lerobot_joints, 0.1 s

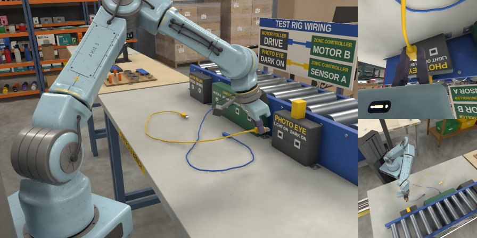R joints -7 44 -64 107 44 49 -43, 488 -330 101, 19 -27 -94, 80 60 -1, 14. Torso joints 483. Base. Camera -348 -551 448, 81 46 -35, 48 -88 -4
{"j1.pos": -6.7, "j2.pos": 44.4, "j3.pos": -63.8, "j4.pos": 107.0, "j5.pos": 44.1, "j6.pos": 49.3, "j7.pos": -43.4, "grip.pos": 20, "t1.pos": 483.3, "forward.pos": 0.0, "left.pos": 0.0, "turn_left.pos": 0.0}

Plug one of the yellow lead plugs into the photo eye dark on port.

{"j1.pos": 3.4, "j2.pos": 41.8, "j3.pos": -57.7, "j4.pos": 104.2, "j5.pos": 43.3, "j6.pos": 49.7, "j7.pos": -56.3, "grip.pos": 0, "t1.pos": 482.9, "forward.pos": 0.0, "left.pos": 0.0, "turn_left.pos": 0.0}
